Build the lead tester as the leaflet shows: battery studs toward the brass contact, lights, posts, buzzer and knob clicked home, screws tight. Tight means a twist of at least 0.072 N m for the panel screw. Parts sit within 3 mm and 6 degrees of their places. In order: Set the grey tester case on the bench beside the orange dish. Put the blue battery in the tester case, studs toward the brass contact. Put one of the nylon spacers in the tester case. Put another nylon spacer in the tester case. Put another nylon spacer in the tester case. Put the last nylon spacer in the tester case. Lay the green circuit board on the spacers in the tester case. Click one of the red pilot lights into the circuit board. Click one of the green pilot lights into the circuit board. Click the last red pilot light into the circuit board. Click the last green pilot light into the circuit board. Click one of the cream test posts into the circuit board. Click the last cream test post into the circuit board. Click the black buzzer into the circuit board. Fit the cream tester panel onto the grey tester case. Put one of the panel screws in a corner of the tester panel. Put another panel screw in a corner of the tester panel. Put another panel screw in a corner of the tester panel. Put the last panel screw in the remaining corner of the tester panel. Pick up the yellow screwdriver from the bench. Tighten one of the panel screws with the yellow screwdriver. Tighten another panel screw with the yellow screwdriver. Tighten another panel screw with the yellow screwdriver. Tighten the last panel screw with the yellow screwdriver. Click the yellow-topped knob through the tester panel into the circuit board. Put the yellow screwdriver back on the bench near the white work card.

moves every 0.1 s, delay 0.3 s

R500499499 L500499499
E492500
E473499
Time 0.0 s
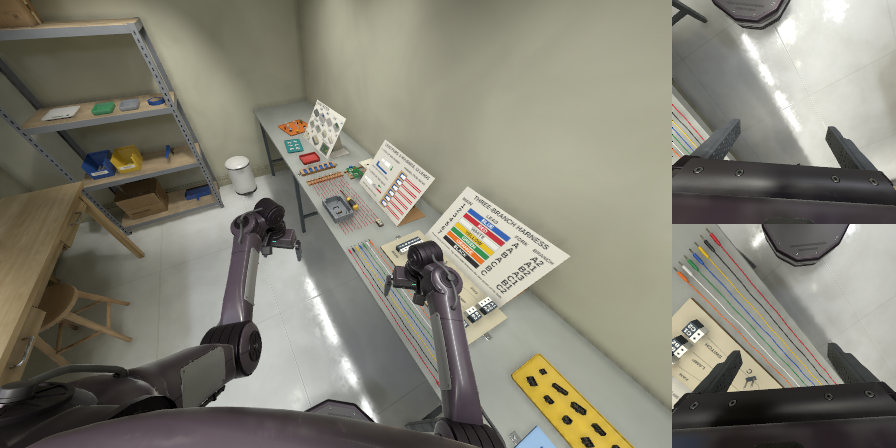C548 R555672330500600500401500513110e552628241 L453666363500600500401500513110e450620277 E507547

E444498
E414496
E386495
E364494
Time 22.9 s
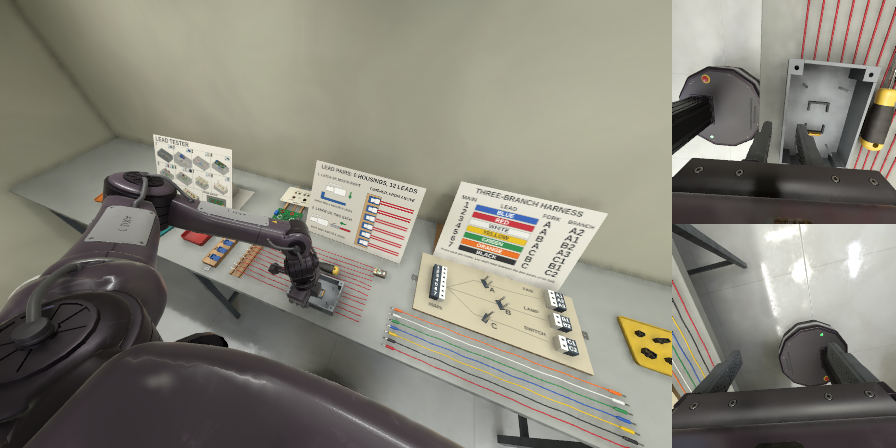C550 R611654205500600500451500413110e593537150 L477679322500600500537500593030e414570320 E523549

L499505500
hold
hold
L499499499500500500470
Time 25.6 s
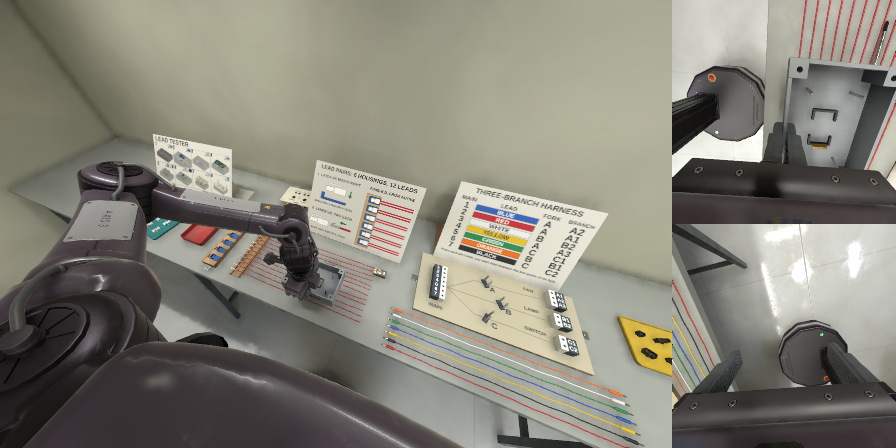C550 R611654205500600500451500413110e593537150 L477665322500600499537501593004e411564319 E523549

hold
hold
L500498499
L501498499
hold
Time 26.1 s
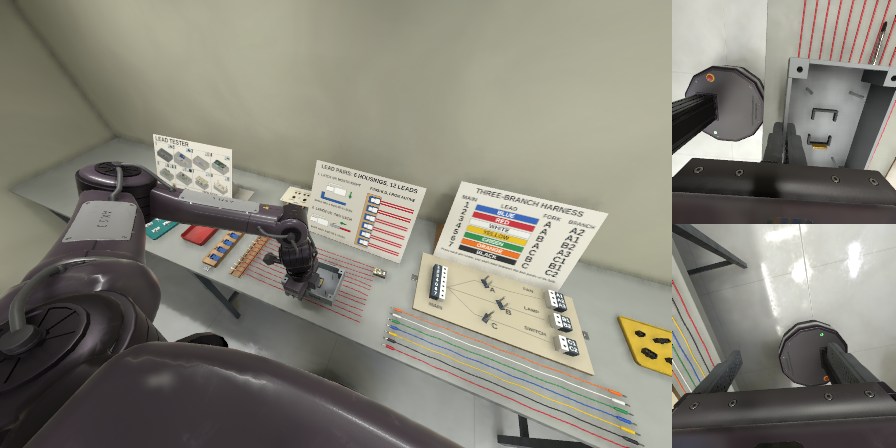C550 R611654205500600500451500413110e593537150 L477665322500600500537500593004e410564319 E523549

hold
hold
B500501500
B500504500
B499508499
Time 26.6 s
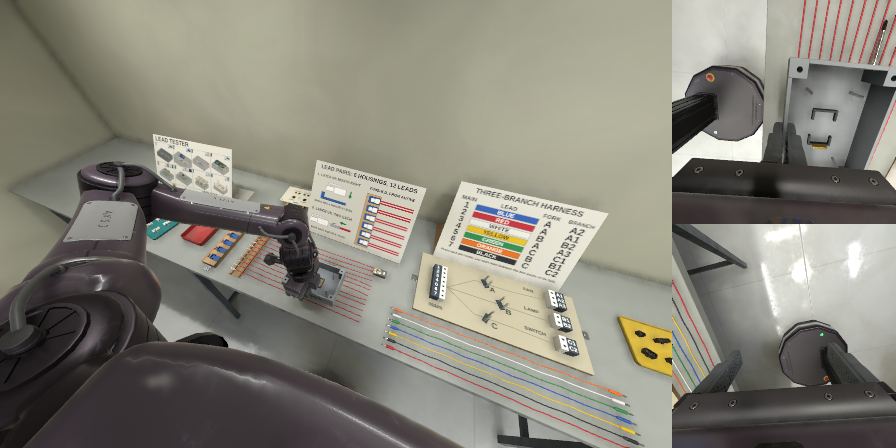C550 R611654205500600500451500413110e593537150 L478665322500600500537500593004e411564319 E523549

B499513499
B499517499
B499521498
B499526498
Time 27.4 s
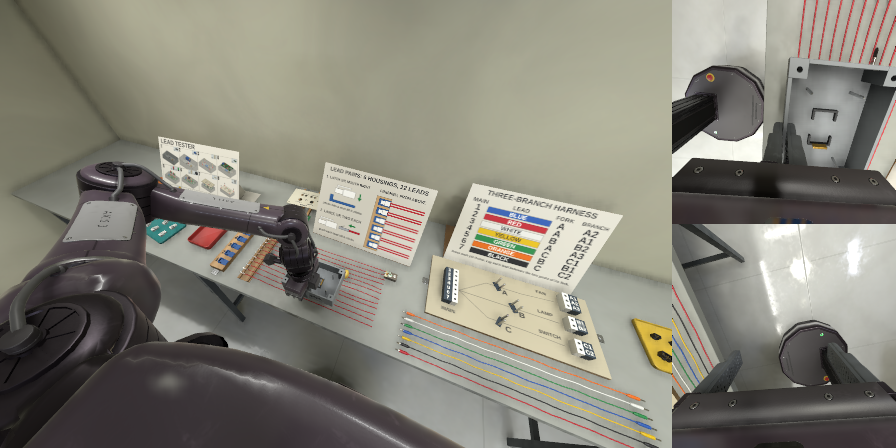C550 R611654205500600500451500413110e594537150 L477665322500600500537500593004e411564319 E523549

B497544496
B497547496
B497550496
B497554495
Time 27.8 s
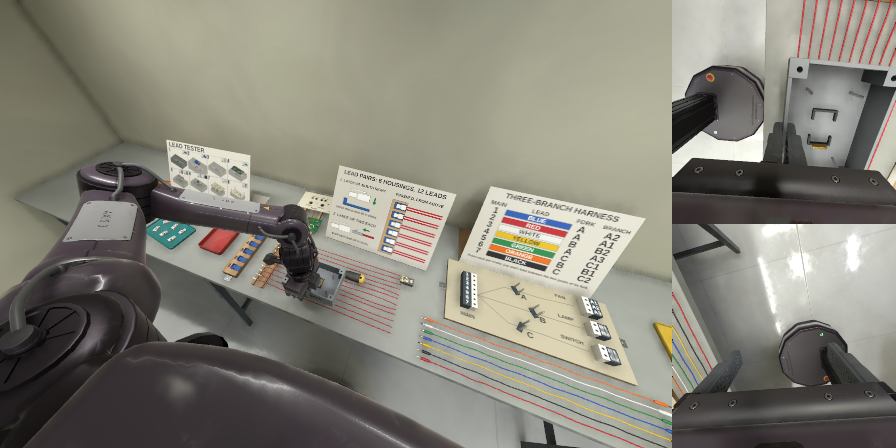C550 R611654205500600500451500413110e595537150 L477665322500600500537500593004e412564318 E523549

B497557495
B497559495
B497561495
B497563495
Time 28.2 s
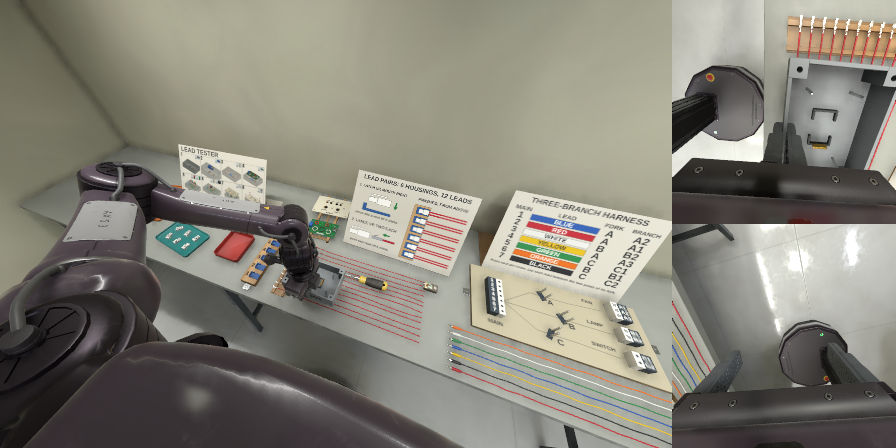C550 R611654205500600500451500413110e595537150 L477665322500600500537500593004e413564318 E523549

B497565495
B496567494
B496568494
B496569494
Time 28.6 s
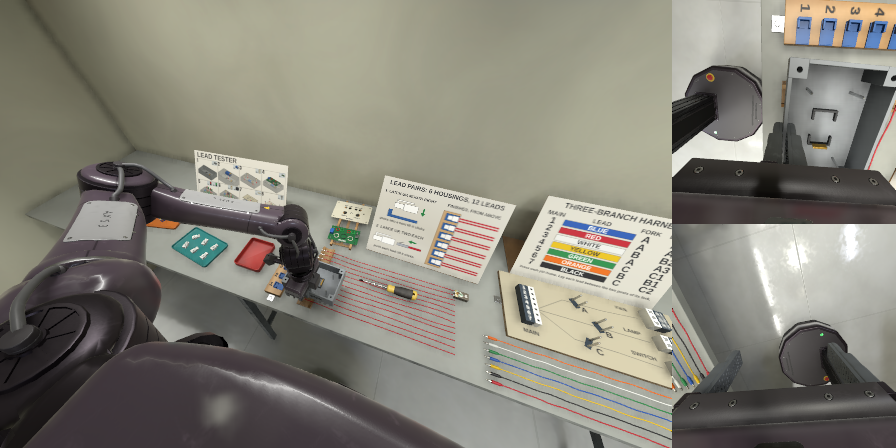C550 R611654205500600500451500413110e596537149 L478665322500600500537500593004e414564318 E523549

B496570494
B496571494
B496571494
B496571494
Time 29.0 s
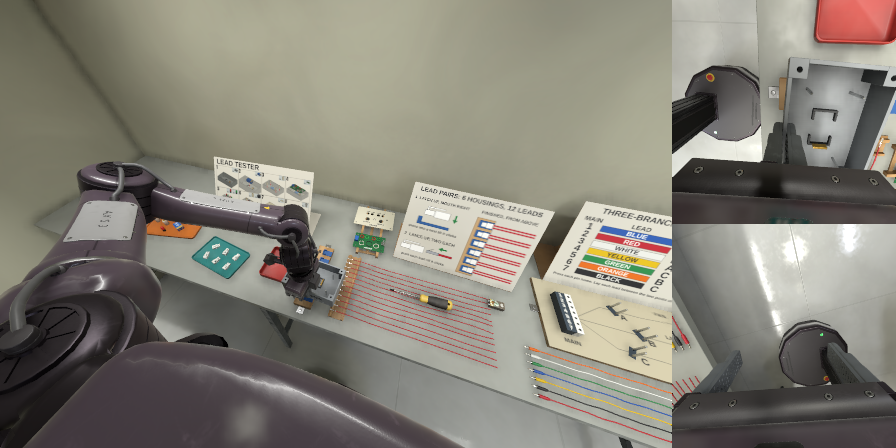C550 R611654205500600500451500413110e597537149 L478665322500600500537500593004e414564318 E523549

B497571494
B497571494
B496570494
B496568494
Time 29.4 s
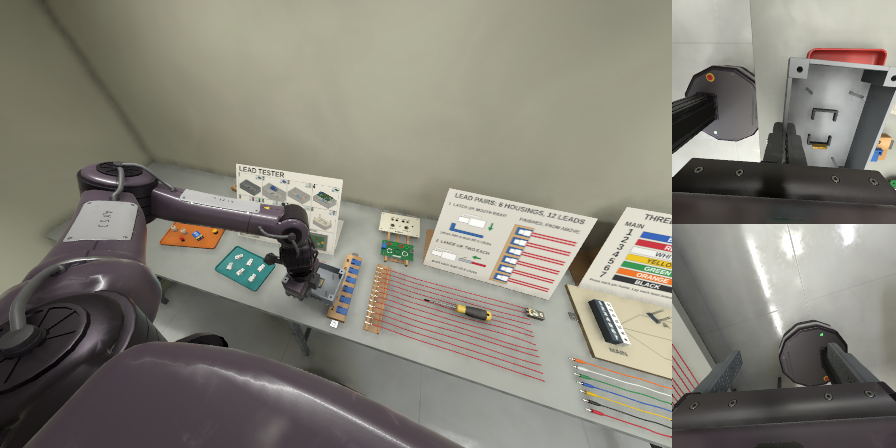C550 R611654205500600500451500413110e593537150 L478665322501600500537500593004e411564319 E523549

B496567494
B496566494
B497565495
B497563495
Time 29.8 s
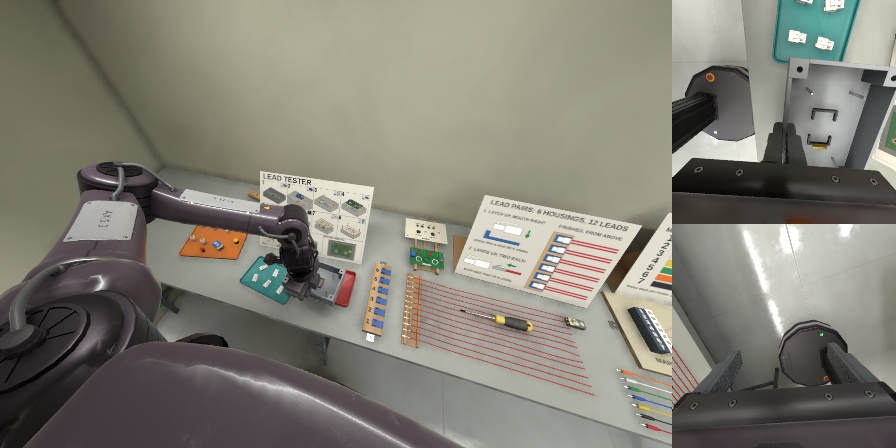C550 R611654204500600500451500413110e597537149 L478665322501600500537500593004e414564318 E523549

B497560495
B497557495
B497555495
B497552496
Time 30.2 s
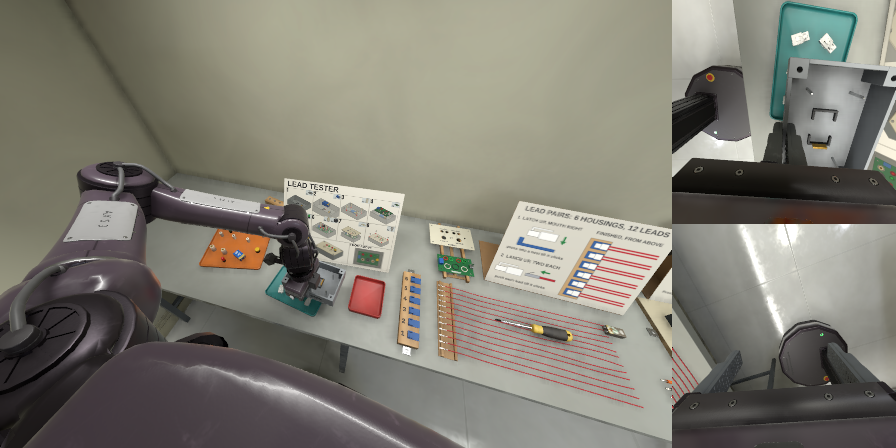C550 R611654205500600500451500413110e597537149 L478665322501600500537500593004e414564318 E523549

B497549496
B497546496
B498543496
B498539497
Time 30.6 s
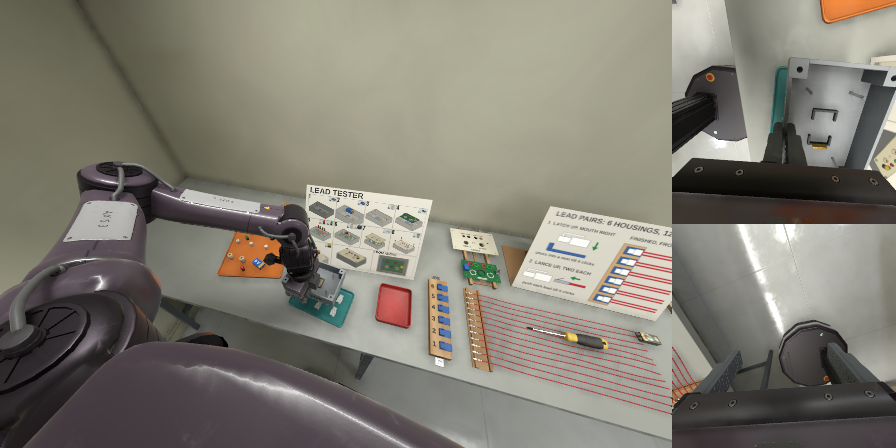C550 R611654204500600500451500413110e593537150 L478665322501600500537500593004e411564319 E523549

B498535497
B498531497
B498527498
B499523498
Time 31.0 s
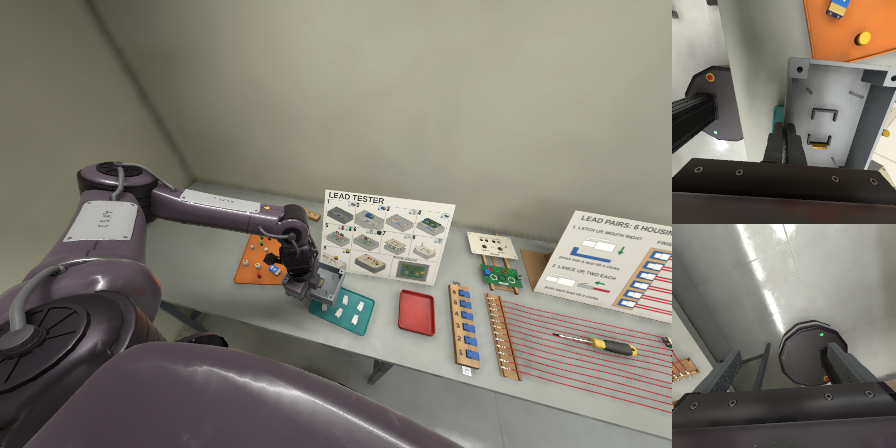C550 R611654204500600499451500413110e595537149 L478665322501600500537500593004e413564318 E523549

B499519498
B499515499
B499511499
B500506499
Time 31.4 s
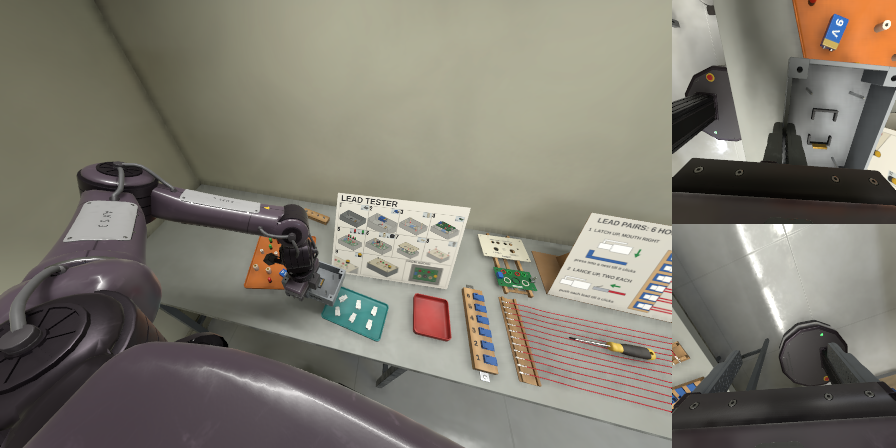C550 R611654205500600500451500413110e594537150 L478665322501600500537500593004e412564319 E523549

hold
hold
hold
hold
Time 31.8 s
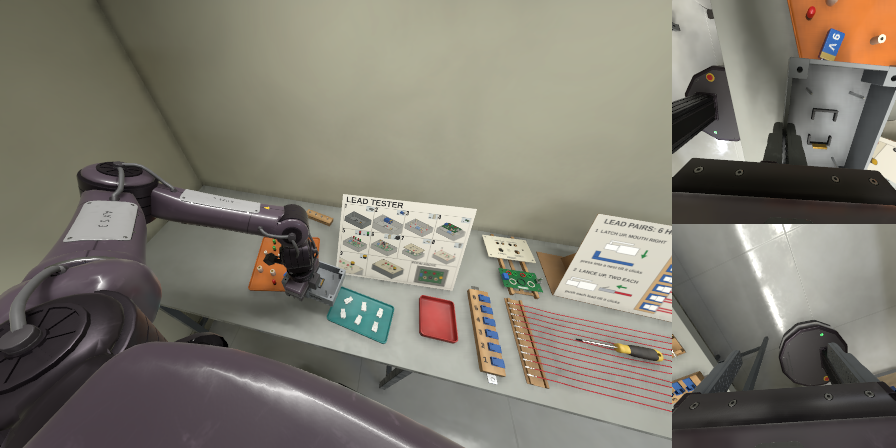C550 R611654204500600500451500413110e593537150 L478665322501600500537500593004e411564319 E523549

hold
L498498499
L497498496501499500500
L494499492501497500500
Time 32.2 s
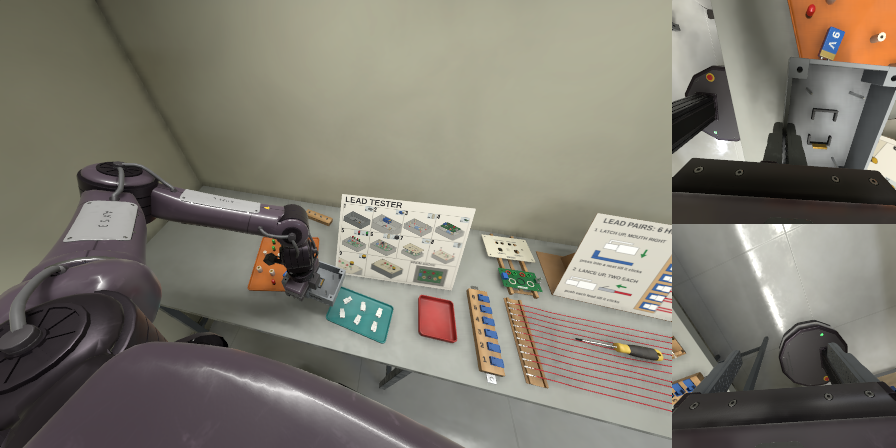C550 R611654205500600500451500413110e592537150 L478665322500600500537500593004e410564319 E523549

L489500485501495499500
L484500478501493499500
L479501470500490500500
L476504466500488500500
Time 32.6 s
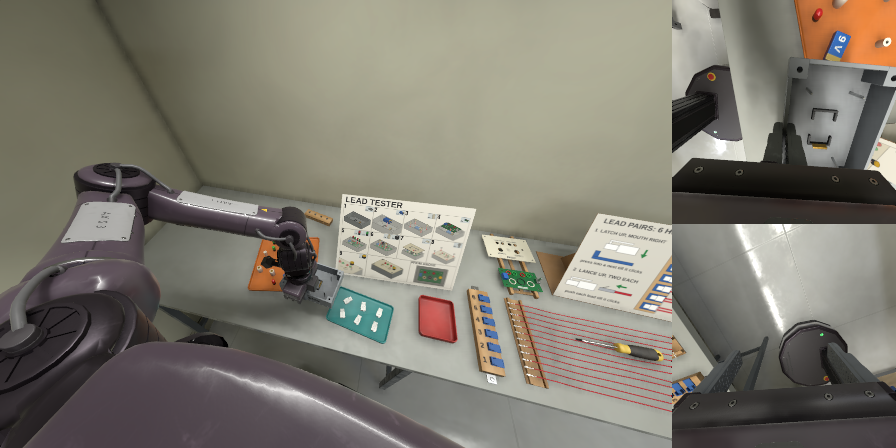C550 R611654204500600500451500413110e593537150 L476665319500600500534500594004e409564318 E523549

L478511470501490500500
L484518478501493500500
L492523489
L498524497
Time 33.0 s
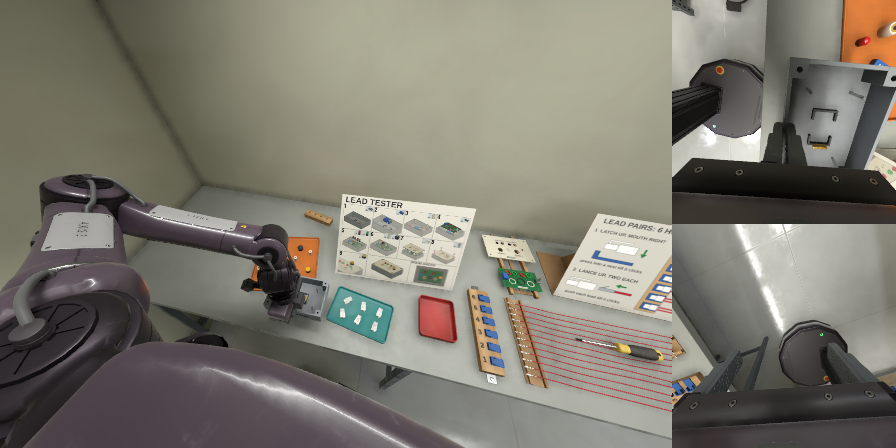C550 R611654205500600500451500413110e593537150 L467667306500600500519500598004e401565312 E523549

L500518500e507506504
L500510499e505502504
L499502500
hold
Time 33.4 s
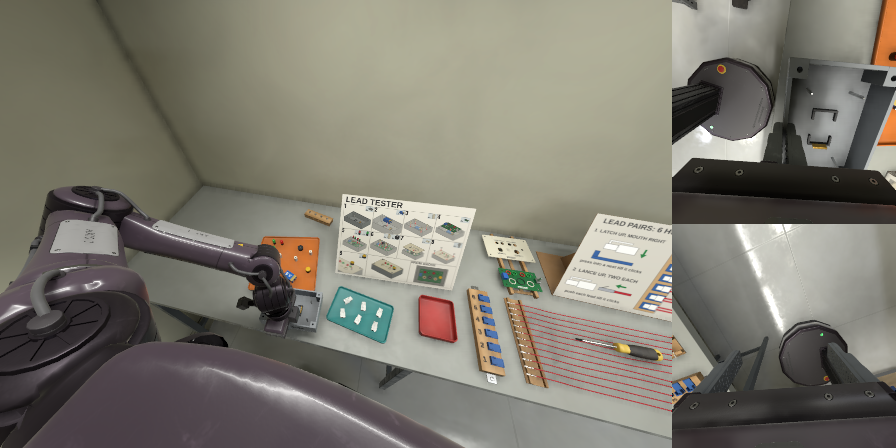C550 R611654205500600500451500413110e593537150 L464679302500600500515500599004e401569311 E523549

hold
hold
L500502500
L501506500501499500500
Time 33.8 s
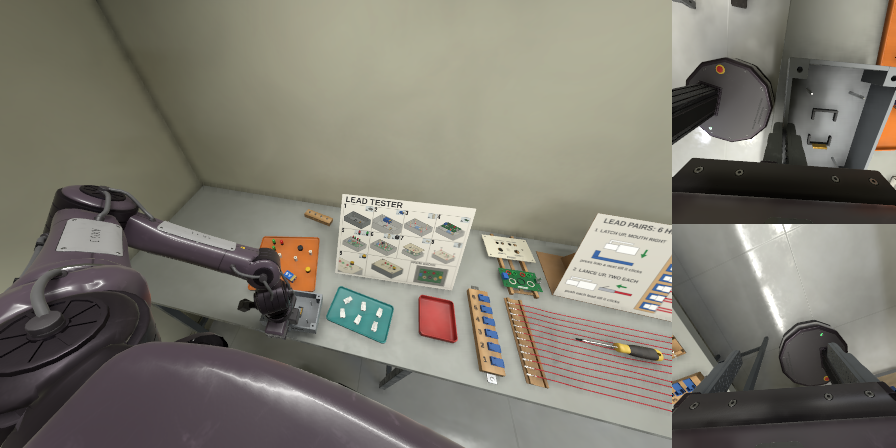C550 R611654205500600500451500413110e593537150 L464680302500600500515500599004e401569311 E523549

L501508499
L500510499
L499508499
L500505500
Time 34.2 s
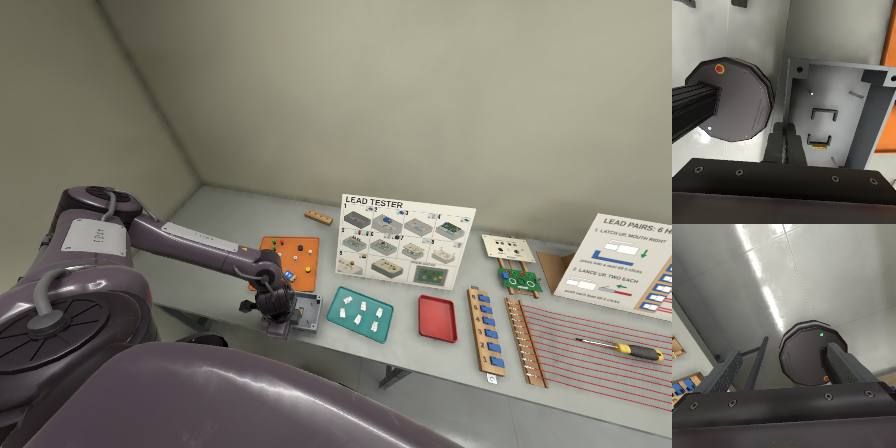C550 R611654205500600500451500413110e593537150 L464682302500600500514500599004e402570312 E523549

hold
L499499499
hold
hold
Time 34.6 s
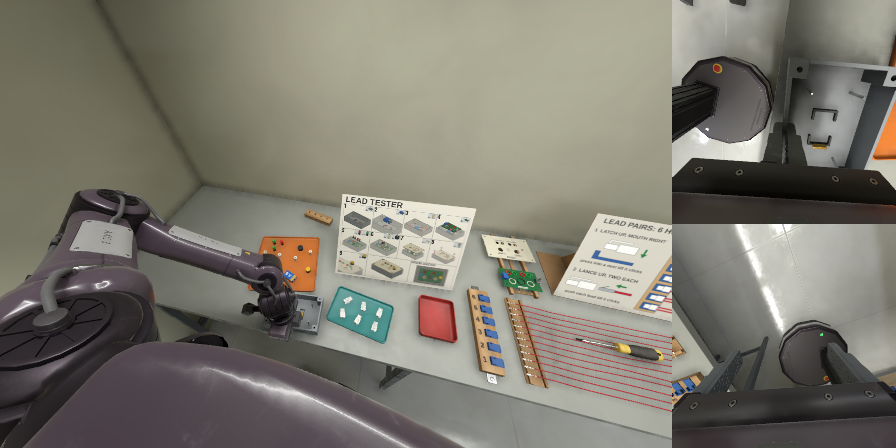C550 R611654205500600500451500413110e593537150 L464686302500600500514500599004e403572312 E523549

hold
L500498499501500500500
hold
hold
hold
L499500500500500500520
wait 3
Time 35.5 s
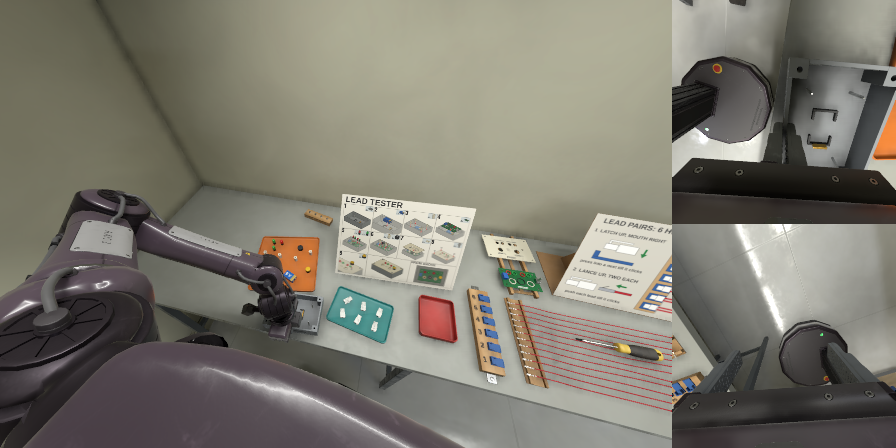C550 R611654205500600500451500413110e593537150 L464686302500600500514500599004e403572312 E523549

hold
hold
hold
hold
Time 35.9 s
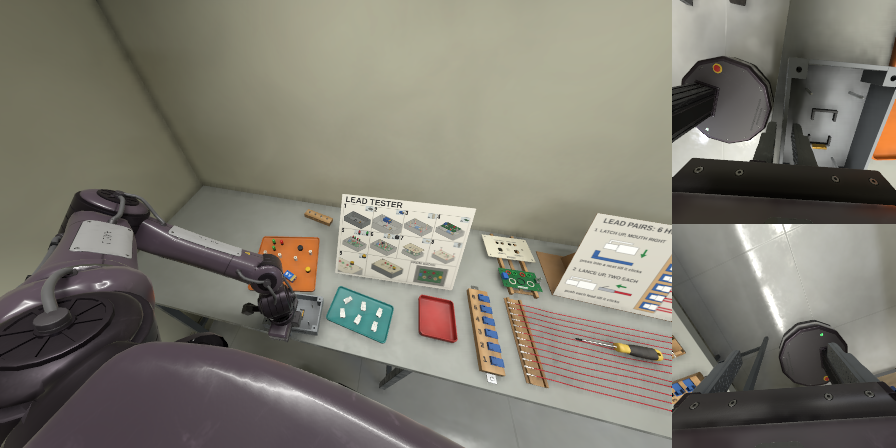C550 R611654205500600500451500413110e593537150 L464686303500600500514500599024e403572312 E523549

hold
L500499499
L500495499
L499489500
L499480500
L499472503500501500519
L497474517500505500500
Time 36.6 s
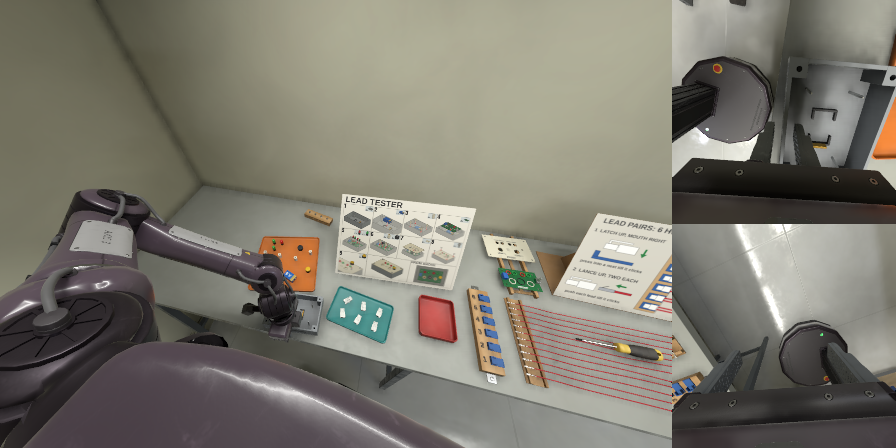C550 R611654205500600500451500413110e593537150 L464685302500600500514500599024e403572312 E523549

L495481534500510500500
L493490545499513500500
L492497551499514500500
L493499552500515500500e508494508
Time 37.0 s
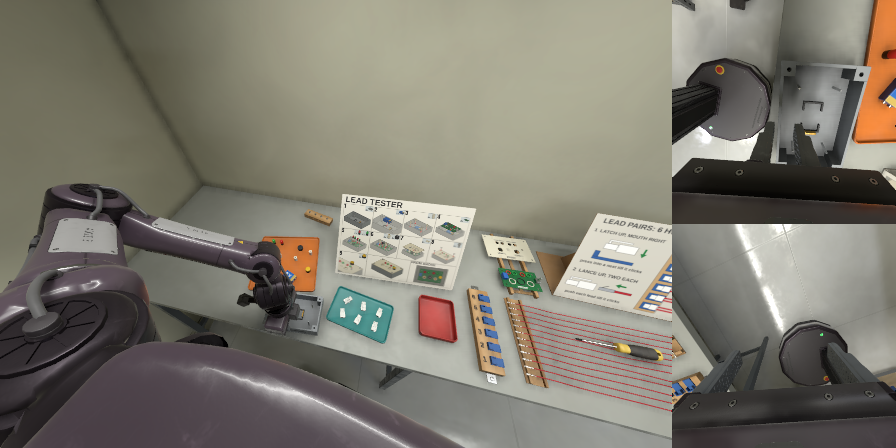C550 R611654205500600500451500413110e593537151 L464675306500600500518500598026e399567311 E523549

L493499551501515500500e510493510
L493500548501514500500
L494503543500513500500
L496510531500509500500
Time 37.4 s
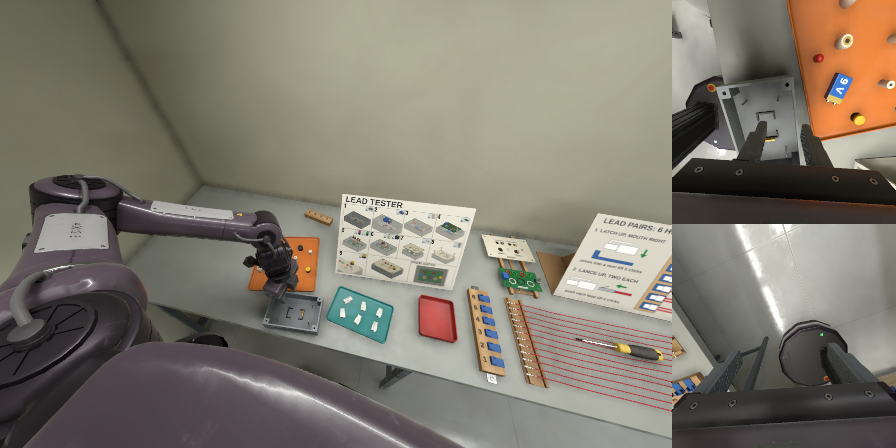C550 R611654205500600500451500413110e593537150 L461672330500600499541500591043e401563313 E523549

L497517517501505500500
L498516507
L499511501
L499506499
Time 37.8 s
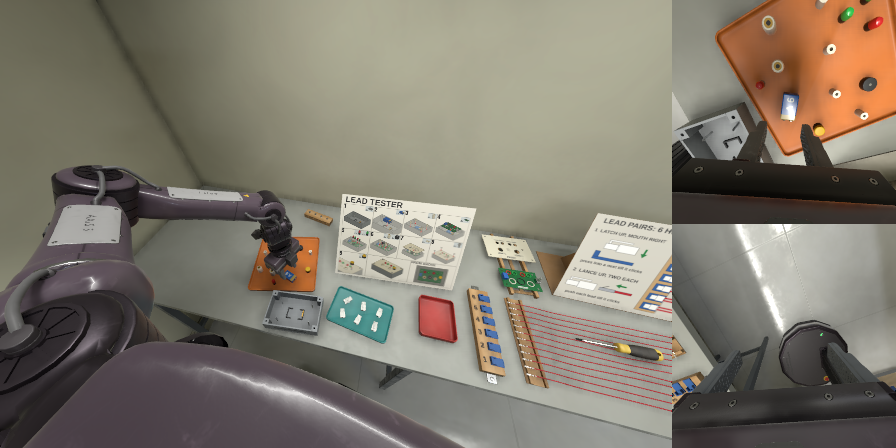C550 R611654205500600500451500413110e593537150 L459674346500600499555501584043e406563316 E523549

hold
hold
hold
L499503499500501500500
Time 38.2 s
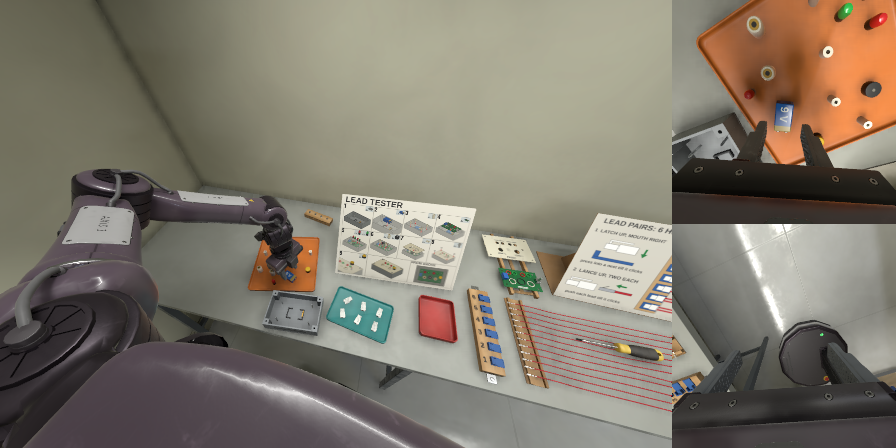C550 R611654205500600500451500413110e593537150 L459680348500600500556500583043e408566317 E523549

L498508499
L498515499500501500500
L498519499
L499516499
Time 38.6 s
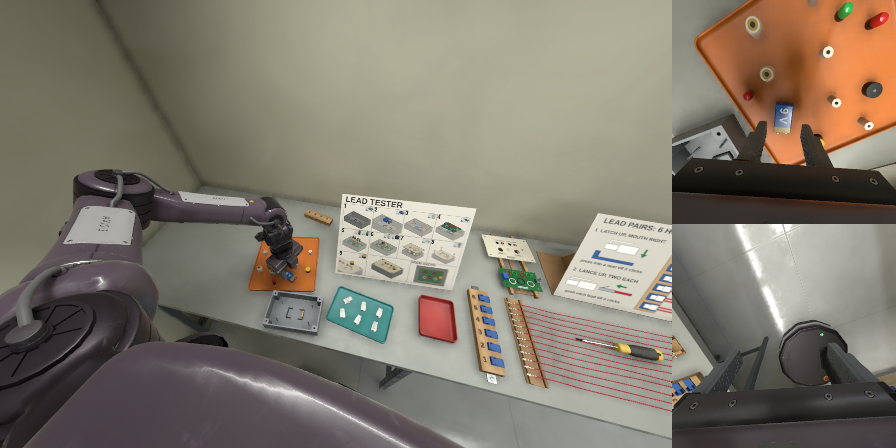C550 R611654205500600500451500413110e593537150 L458681348500600500557500582043e408566317 E523549

L499511499
hold
L499501499
L500499500501501500474
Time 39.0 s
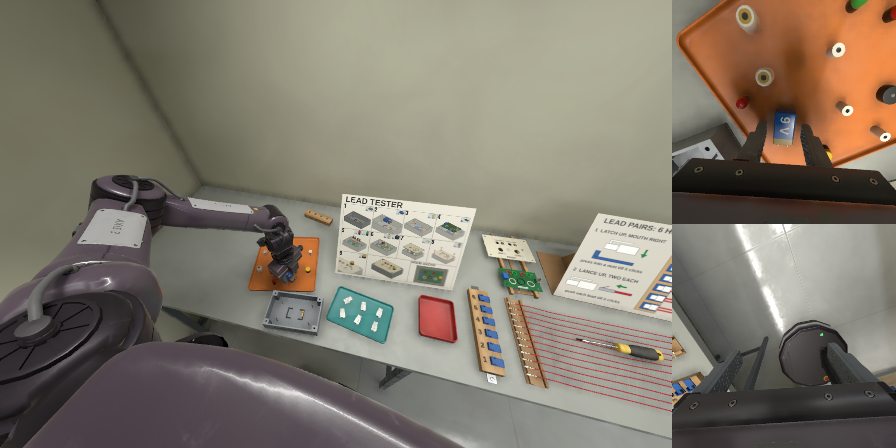C550 R611654205500600500451500413110e593537150 L458688348500600500558500582043e410569318 E523549

hold
L499499499500500500500
hold
hold
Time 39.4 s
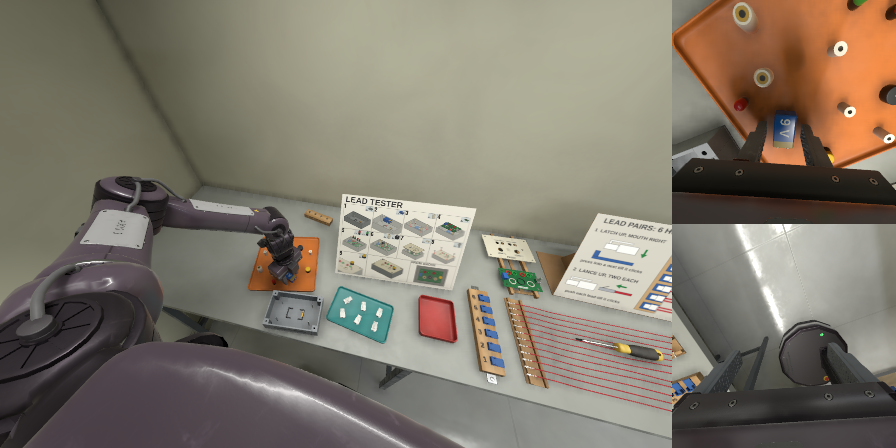C550 R611654205500600500451500413110e593537150 L458689348500600500558500581043e411570318 E523549

hold
hold
hold
hold
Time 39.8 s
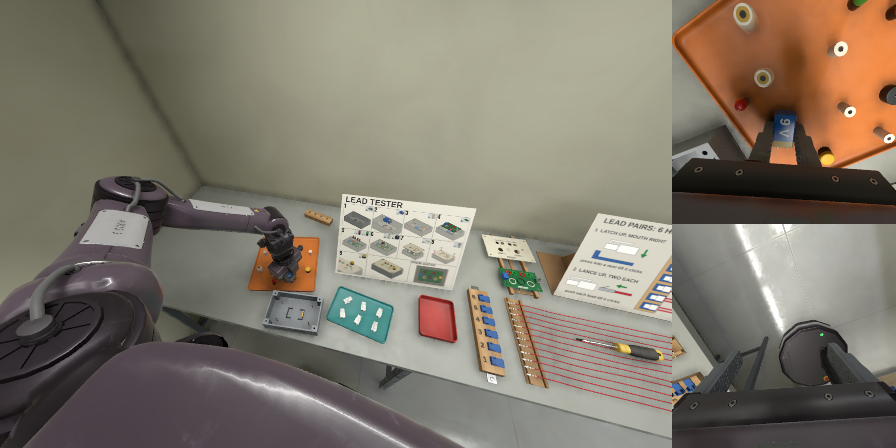C550 R611654205500600500451500413110e593537150 L458689348500600500558500581025e411570318 E523549

hold
L500495500
L500489500
L499480499
L500471498
L501465494500498500500
L503465486499495500500e488485494
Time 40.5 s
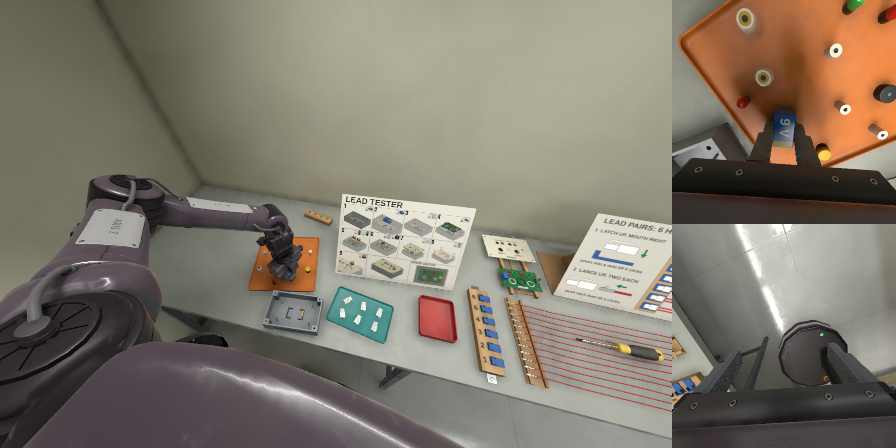C550 R611654205500600500451500413110e593537150 L458686348500600500558500581025e410569318 E523549

L506478473499489500500e490491494
L509492463500484500500e493500494
L510499457500483500500e494502495
L511500457500483500500
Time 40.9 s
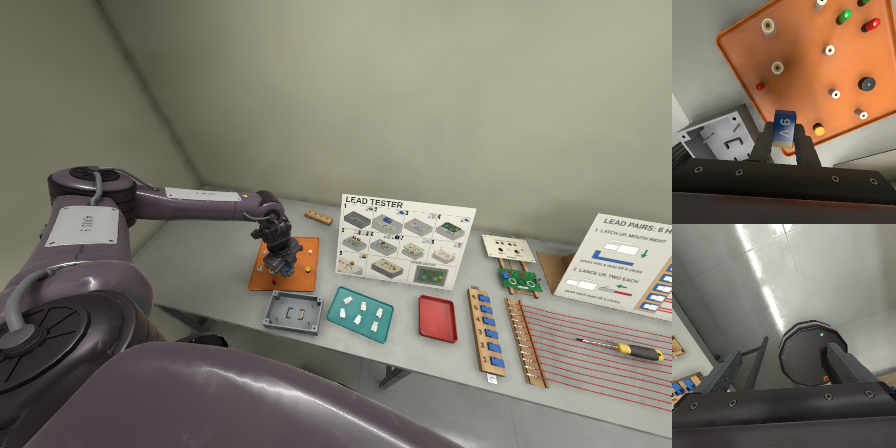C550 R611654205500600500451500413110e593537150 L460671342500600500550500586025e403562314 E523549

L510501459500483500500
L509502463499484500500
L506508473499489500500
L503514484500494499500
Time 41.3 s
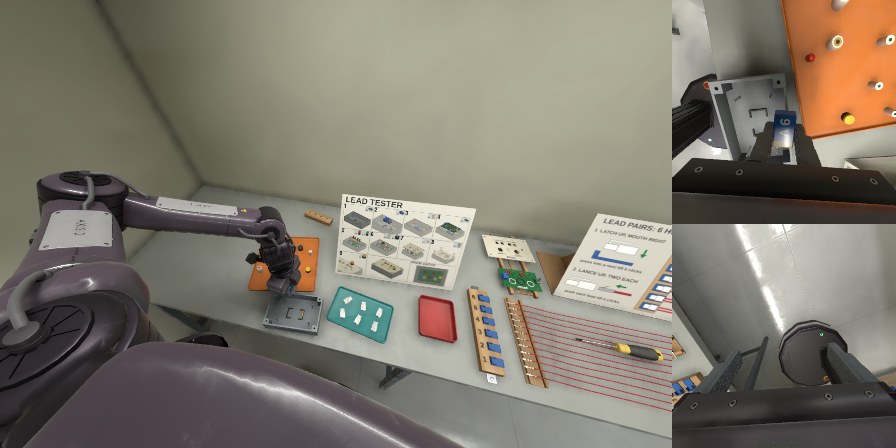C550 R611654205500600500451500413110e593537150 L464671325500600500529500596025e401564313 E523549

L501515493
L499511497
L499505499500500500500
hold
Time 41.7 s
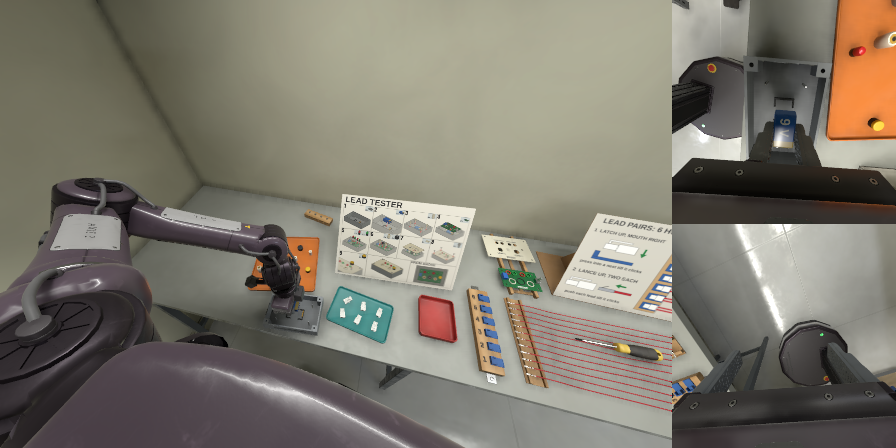C550 R611654205500600500451500413110e593537151 L466676315500600500514500599025e402567313 E523549

hold
L499503499
L500508500
L500514500
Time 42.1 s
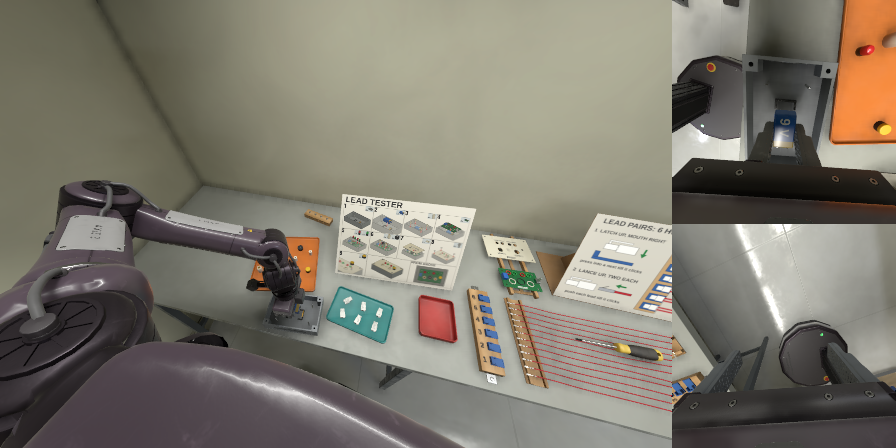C550 R611654205500600500451500413110e593537150 L466678315500600500514500599025e403568313 E523549

L500517499
L499514499
L499509500501500500500
L499504499
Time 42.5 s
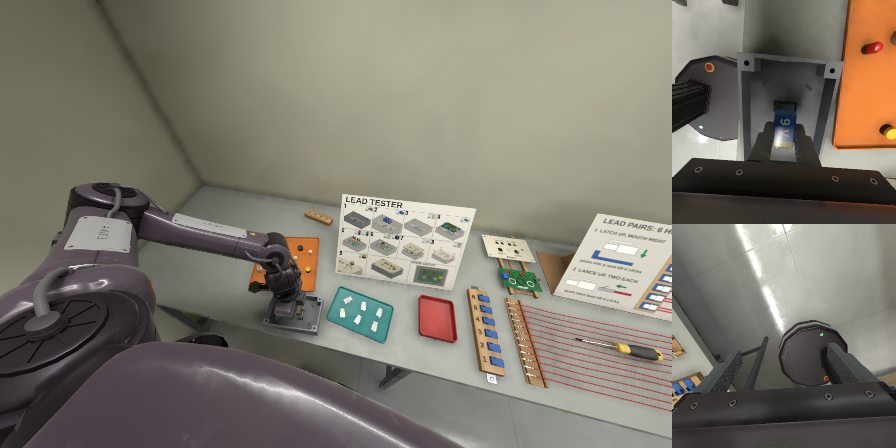C550 R611654205500600500451500413110e593537150 L466684315500600500514500599025e405571314 E523549

hold
hold
L499501500
L500503500
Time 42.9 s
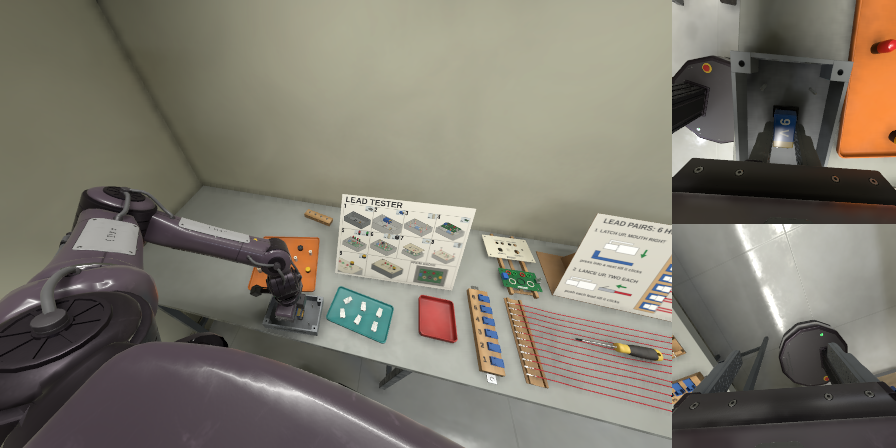C550 R611654205500600500451500413110e593537150 L466686315500600500515500599025e406572314 E523549

L500505500
L499505500e505499504
L499504499e504500503
hold
hold
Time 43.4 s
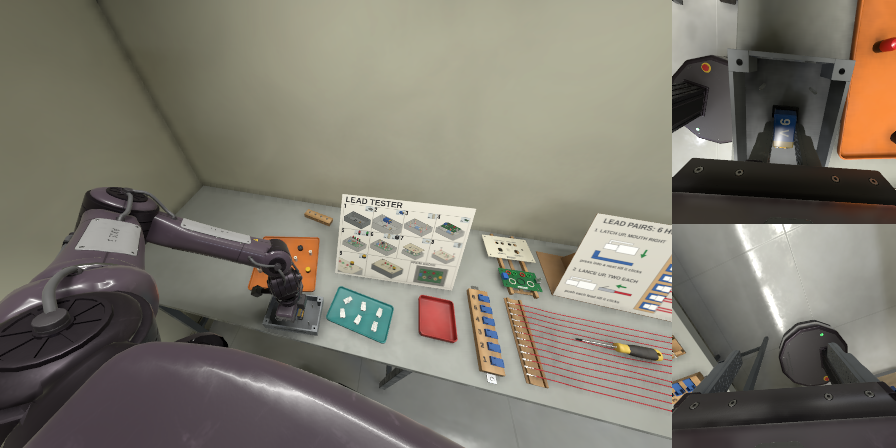C550 R611654205500600500451500413110e593537150 L467688315500600500514500599025e406573314 E523549

hold
hold
L499500499500500500515
L499500499500500500508
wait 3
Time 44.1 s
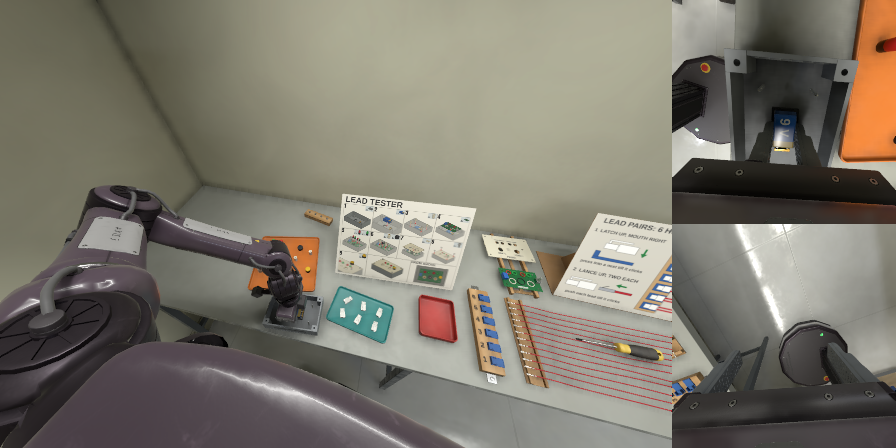C550 R611654205500600500451500413110e593537150 L466689315500600500514500599025e407573315 E523549

hold
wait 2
L500495500
L500490500
L499481499
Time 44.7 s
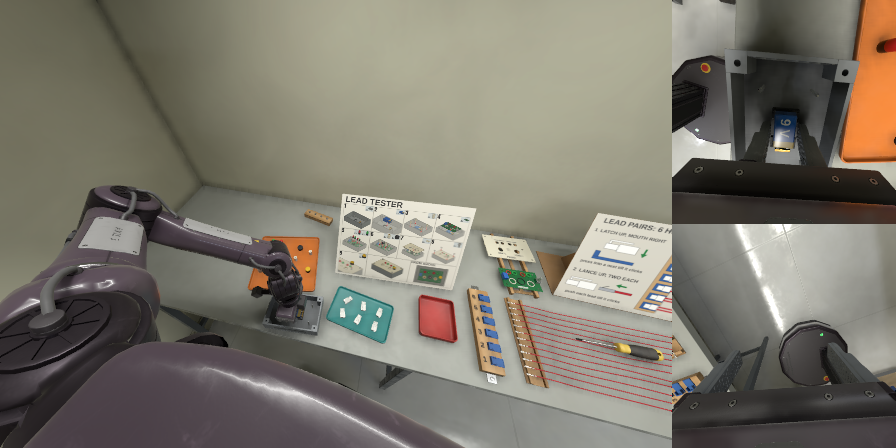C550 R611654205500600500451500413110e593537150 L466689315500600500514500599033e407573315 E523549

L499473501500500500496
L499468509
L497468518
L495480532
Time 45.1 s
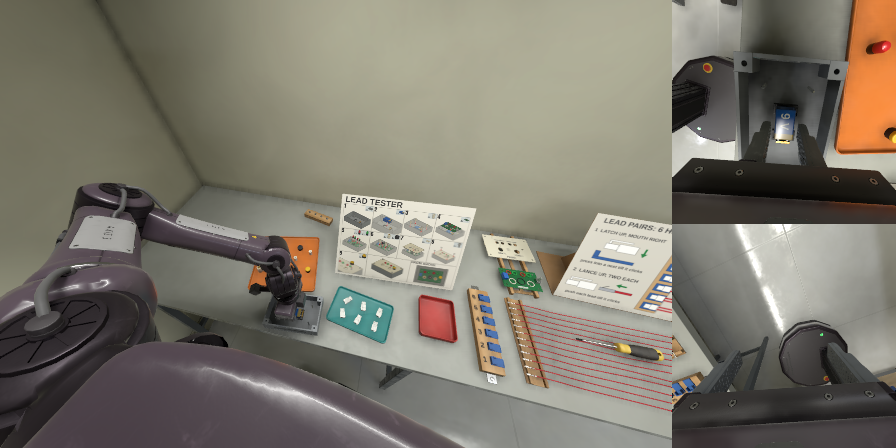C550 R611654205500600500451500413110e593537150 L466682315500600501514500599033e405571314 E523549

L494494544
L494500549e510494509
L494500550e512495510
L494499549
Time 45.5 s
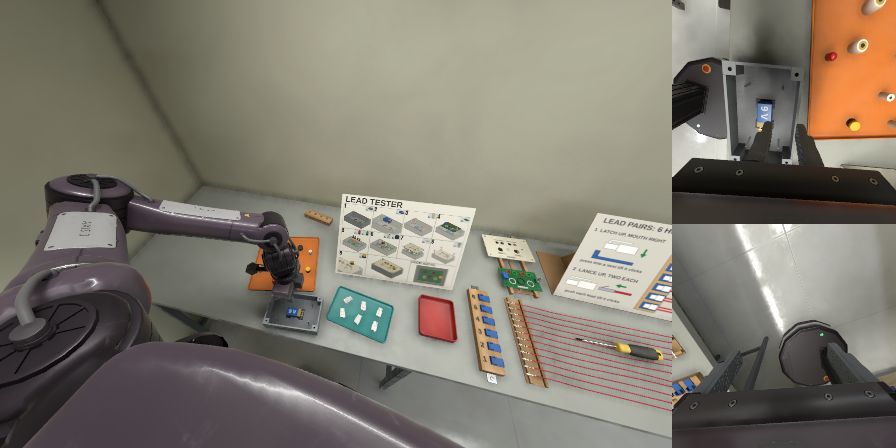C550 R611654205500600500451500413110e593537151 L465672327500600500514500599029e402565313 E523549

L494499547
L494499546
L494501542
L496507532
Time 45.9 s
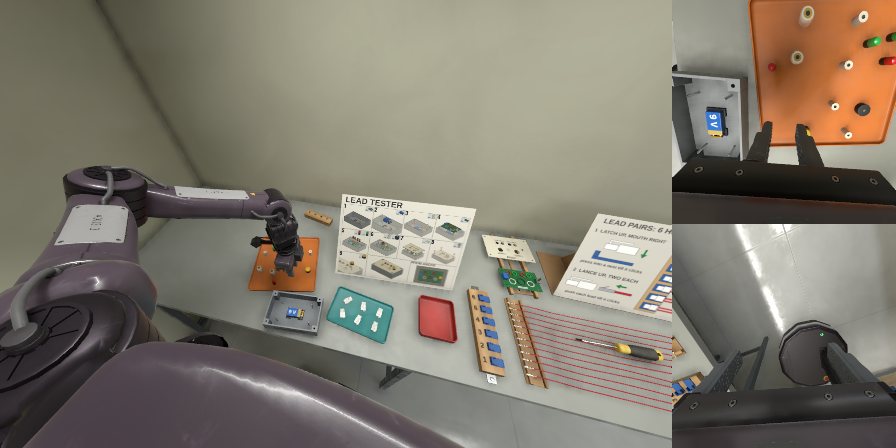C550 R611654205500600500451500413110e593537150 L463672349500600500514500599029e407564317 E523549

L497513521
L498514510
L499510502
L499505499
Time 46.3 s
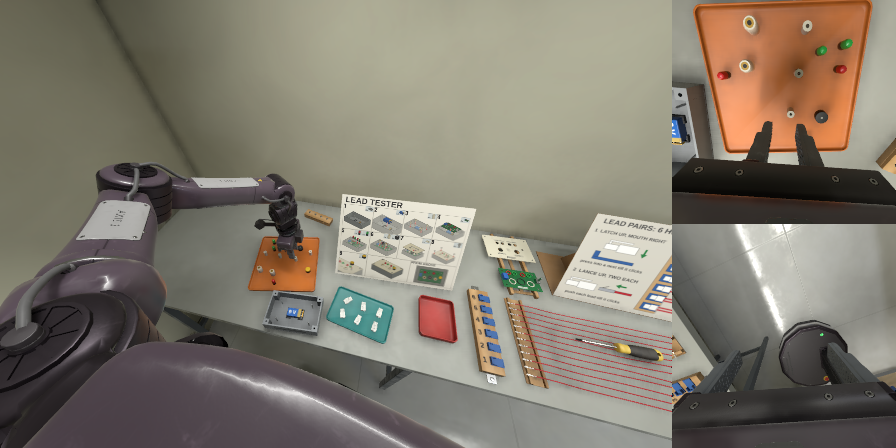C550 R611654204500600500451500413110e593537150 L461675366500600500514500599029e416567322 E523549

hold
hold
hold
L500504499
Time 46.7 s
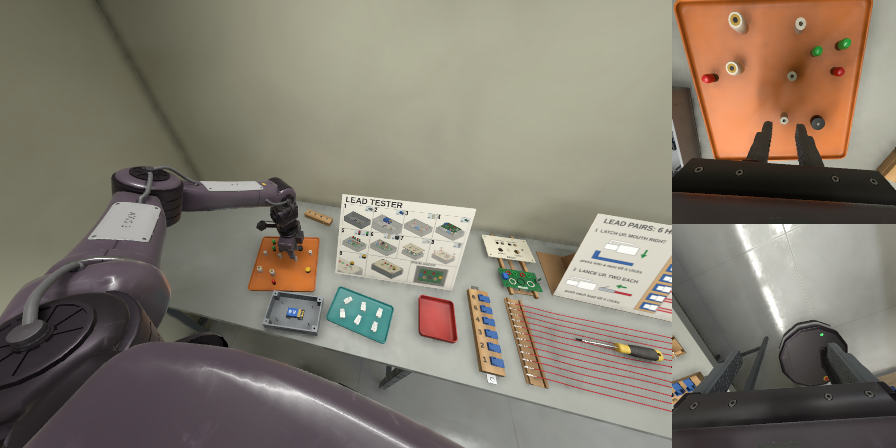C550 R611654204500600500451500413110e593537150 L461678367500600500514500599029e418568322 E523549

L500509499
L499515500
L499518500
L499516499
L500511499
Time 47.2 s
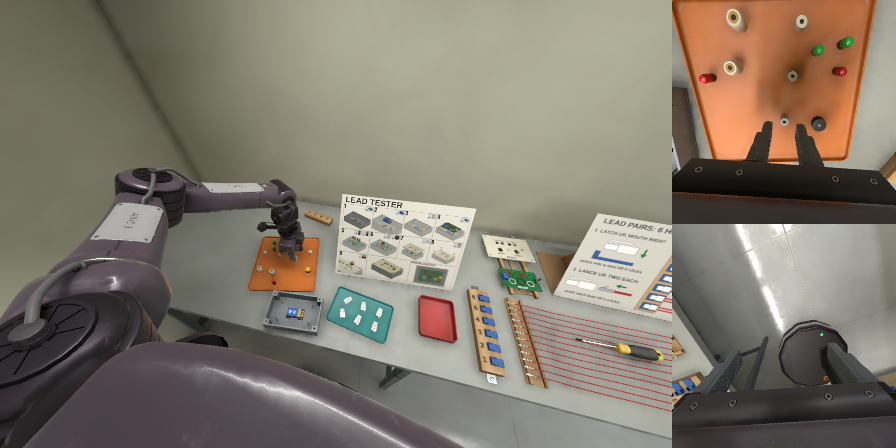C550 R611654204500600500451500413110e593537150 L461681367500600500514500599029e418569322 E523549

L499505499
hold
hold
L499500499500499500477
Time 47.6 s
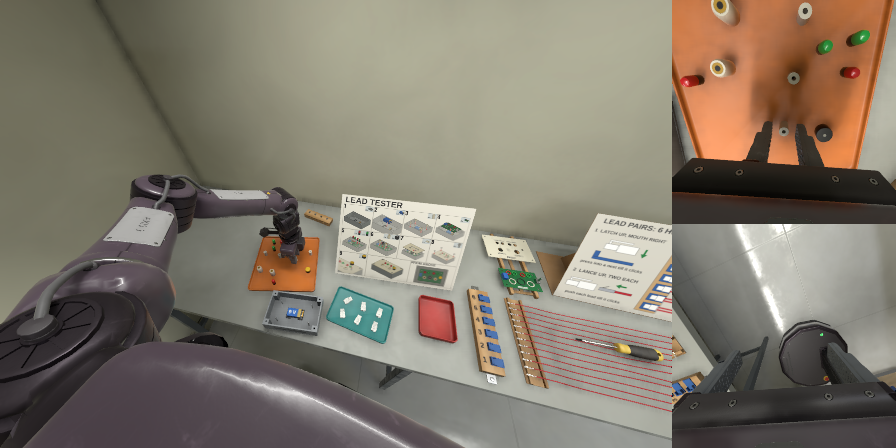C550 R611654204500600500451500413110e593537150 L461688367500600500514500599029e421573323 E523549

hold
hold
L500499500
hold
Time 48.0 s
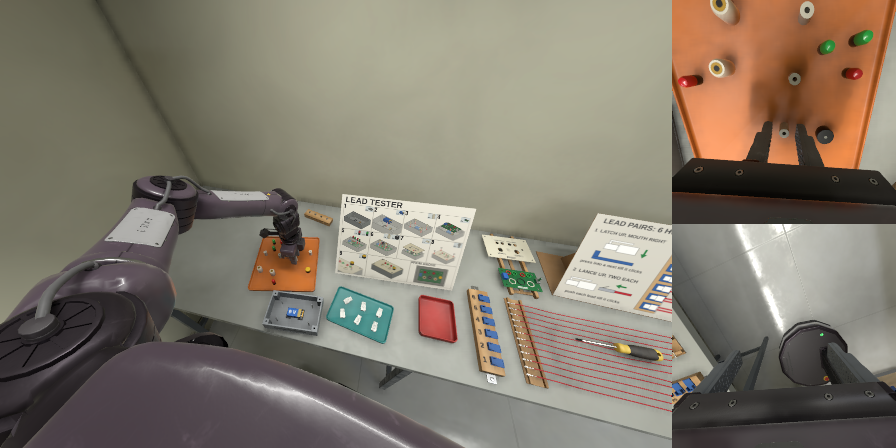C550 R611654204500600500451500413110e593537150 L461688367500600500514500599029e421573323 E523549

hold
hold
hold
L499494499e500494502
